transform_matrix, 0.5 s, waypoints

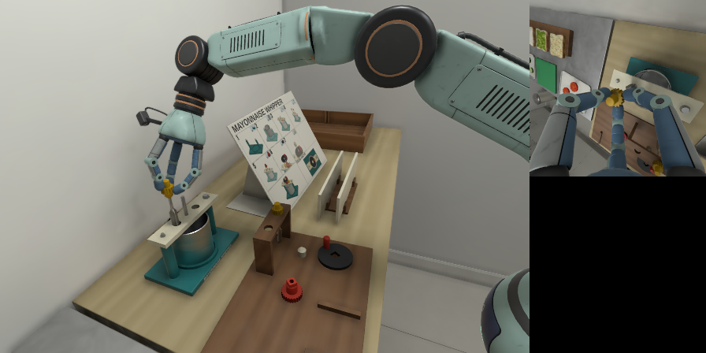R 642 272 218, 1 51 -86, -4 -86 -51, 19, tips 0 -20 146, 14 9 146, -14 9 147. Base. Camera 170 538 498, 56 -68 -48, -79 -61 -6
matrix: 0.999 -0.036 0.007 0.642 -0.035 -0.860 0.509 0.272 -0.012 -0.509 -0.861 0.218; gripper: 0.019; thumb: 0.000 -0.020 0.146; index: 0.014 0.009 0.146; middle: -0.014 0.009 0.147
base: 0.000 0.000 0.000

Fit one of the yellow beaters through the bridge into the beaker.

matrix: 0.999 -0.037 0.009 0.642 -0.036 -0.861 0.508 0.272 -0.011 -0.508 -0.861 0.173; gripper: 0.005; thumb: 0.000 -0.015 0.144; index: 0.005 0.004 0.142; middle: -0.007 0.005 0.143
base: 0.000 0.000 0.001
